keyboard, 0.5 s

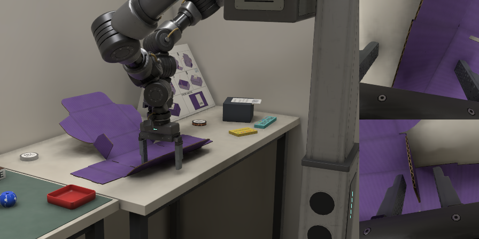R -78 481 1769, -10 99 6, 54 0 84, 40. L -51 523 1522, 4 100 -3, -85 5 53, 110. Base. Camera 540, 0 25 97, 100 0 0

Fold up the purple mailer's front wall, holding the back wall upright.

R> a2 r2 s11 e6 x12 L> f3 x1
